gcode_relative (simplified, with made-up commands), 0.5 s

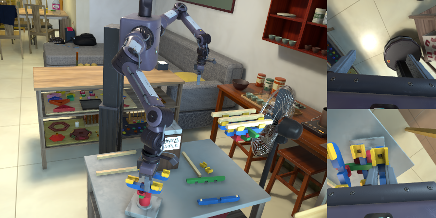R 253 -740 157, 0 1 -100, -12 -99 0, 14. L 398 331 247, 0 0 -100, 0 -100 0, 110. Base. Camera 357 -1580 854, -8 91 -41, 99 14 10

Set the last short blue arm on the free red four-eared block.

T1 G91 G1 X0.1 Y0.1 Z-6.9 A0.0 B0.0 C0.0 S0.3
